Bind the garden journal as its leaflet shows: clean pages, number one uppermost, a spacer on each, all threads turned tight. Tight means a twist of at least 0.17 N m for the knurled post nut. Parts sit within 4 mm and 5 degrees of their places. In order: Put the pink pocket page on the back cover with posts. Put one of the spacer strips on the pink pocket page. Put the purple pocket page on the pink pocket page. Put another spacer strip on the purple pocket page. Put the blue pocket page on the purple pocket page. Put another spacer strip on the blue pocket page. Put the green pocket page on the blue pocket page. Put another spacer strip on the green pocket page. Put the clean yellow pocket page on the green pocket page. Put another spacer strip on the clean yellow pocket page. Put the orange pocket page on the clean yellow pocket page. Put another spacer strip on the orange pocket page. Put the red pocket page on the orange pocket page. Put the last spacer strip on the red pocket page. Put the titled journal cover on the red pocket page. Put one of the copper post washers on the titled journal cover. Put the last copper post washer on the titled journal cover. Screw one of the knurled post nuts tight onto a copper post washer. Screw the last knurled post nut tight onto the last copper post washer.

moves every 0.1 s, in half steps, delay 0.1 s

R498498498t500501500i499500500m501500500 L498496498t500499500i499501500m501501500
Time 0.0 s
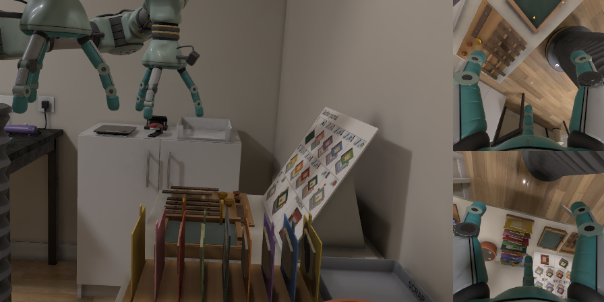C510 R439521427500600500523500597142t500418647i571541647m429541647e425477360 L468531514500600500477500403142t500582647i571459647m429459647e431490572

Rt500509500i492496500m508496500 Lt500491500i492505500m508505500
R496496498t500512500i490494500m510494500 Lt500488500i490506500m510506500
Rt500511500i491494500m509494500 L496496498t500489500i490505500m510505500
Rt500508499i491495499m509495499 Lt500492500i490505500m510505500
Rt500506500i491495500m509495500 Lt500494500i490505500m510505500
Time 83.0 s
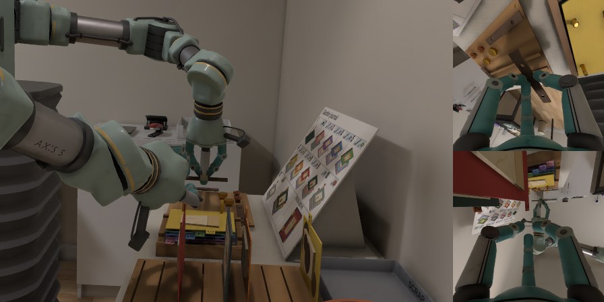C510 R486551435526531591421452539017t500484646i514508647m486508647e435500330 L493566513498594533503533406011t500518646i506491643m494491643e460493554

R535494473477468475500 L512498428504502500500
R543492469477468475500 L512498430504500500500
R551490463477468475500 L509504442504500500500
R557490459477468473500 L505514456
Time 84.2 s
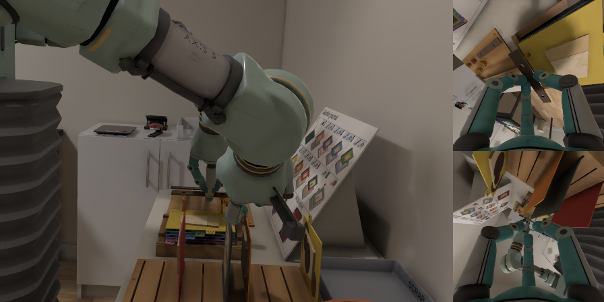C510 R512551415499559581400501498017t500484646i514508647m486508647e453485343 L496569494498593537502537407011t500518646i506491643m494491643e466496533

L498498502
hold
hold
hold
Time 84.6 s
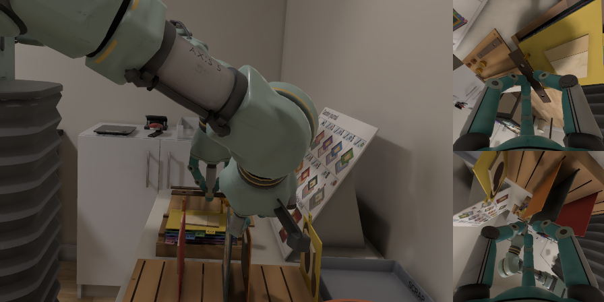C510 R513554414499560580400502497017t500484646i514508647m486508647e454487344 L496569494498593537502537407011t500518646i506491643m494491643e466496533

hold
hold
R496498504 L496498504
R496496506
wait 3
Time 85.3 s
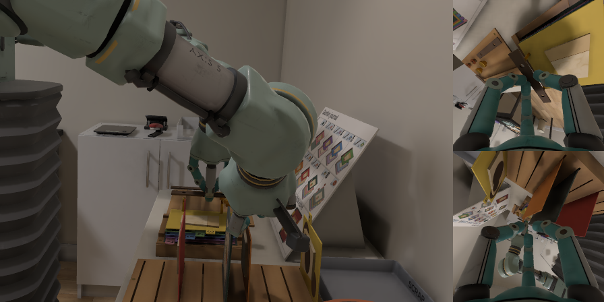C510 R512554415499560580400502497017t500484646i514508647m486508647e454487344 L496569494498593537502537407011t500518646i506491643m494491643e466496534

R496520502500498498500e510512512 L498502504498498500500
R496540500e514522516 L500506506
R496556500 L500510506
R498552500t500503500i496498500m504498500 L500510504498500500500
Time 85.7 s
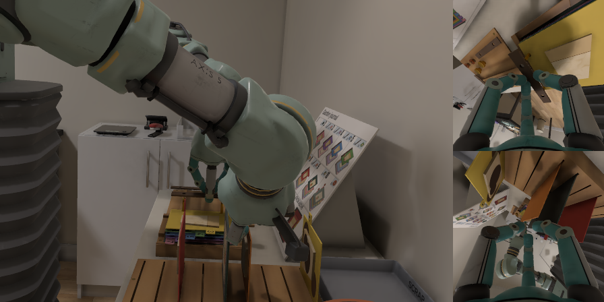C510 R512559415499560580400502496017t500484646i514508647m486508647e455488345 L496570495498593536503536407011t500518646i506491643m494491643e466497534

R498534502t500504500 L498514504
Ri495497500m504498500 L496518502
Rt500504501i495497500m505497500 L496524502
Rt500504501i495497500 L496526502t500490496i495507496m505507496
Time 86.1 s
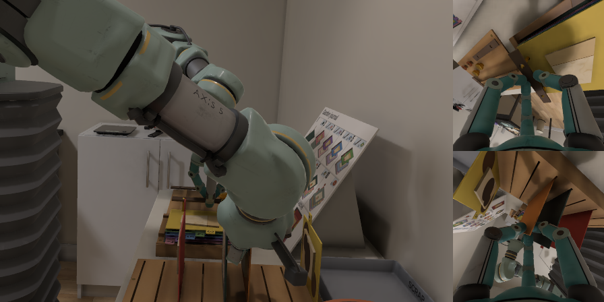C510 R513565414499560580400502496008t500488646i510506647m489506647e456492346 L497573495498593536503536407011t500518646i506491643m494491643e466499534

Rt500505500i495497500m505497500 L498518502t500494497i499504498m501504498
Rt500502499m501499499 Lt500502499i508499501m492499501
Rt500510494i488493492m512493492 Lt500507501i514495503m486496503
Rt500518489i479487483m521487484 Lt500508501i515495503m485495503
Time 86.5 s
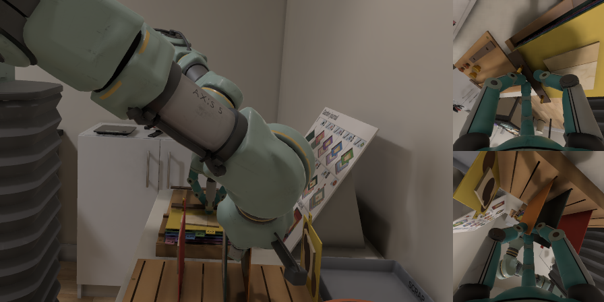C510 R512565414499560580400503496003t500489647i507505648m492505647e456492346 L497576495498593536503536407015t500519645i509490644m490490644e466501534

Rt500524485i473483475m527484477 Lt500507501i511497502m489497502
Rt500522485i475484477 Lt500507502i505500501m495499501
Rt500522486 Lt500507502
R498498502i475484478
Lt500507502
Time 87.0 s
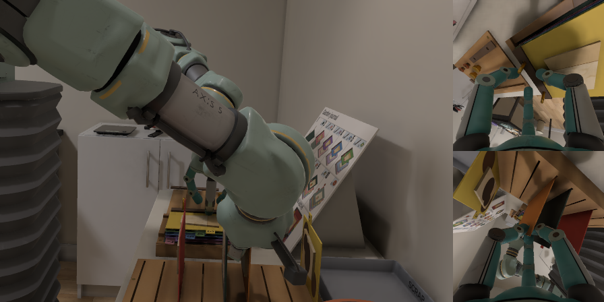C510 R512565415499560580400503496000t500492646i505504646m494504645e456492346 L497576495498593536503536407034t500524646i522487647m477487647e466501534

R498494502 L496498502
R496476502 Lt500507502
R496454504 L496494502
R496426508 L496476504t500506502
R496410516 L494458512
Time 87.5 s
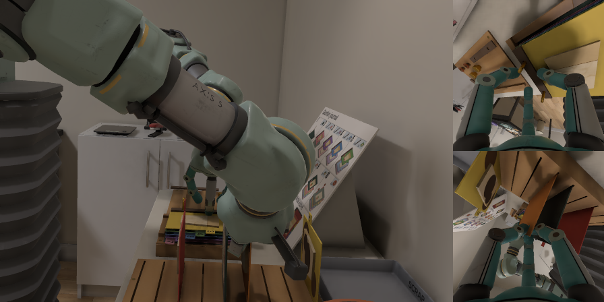C510 R512562415499560580400503497000t500492646i505504646m494504645e456491345 L497576495498593535503536407036t500526646i522487647m477487647e466501534

R499398534504504504500 L491456546t500501501e491478544
R501400546508510508500 L484468586498500500500t500496499e478486583
R505418546516518514500 L481484618496500500500t500495499e466492607
R507440536520526520500 L477494635494500500500
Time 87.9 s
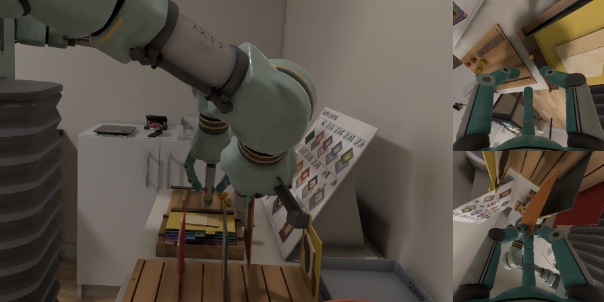C510 R513546419500558581400501499000t500492646i505504646m494504645e454482344 L495570501498594535503535407038t500529648i522487647m477487647e464497541

R511456524525530523500 L477496637
R512460518527532523500i476483478 L477496635496500500500
R510462518527530523500e496510494 L477496633
R510464518527530523500 L477498635496500500500
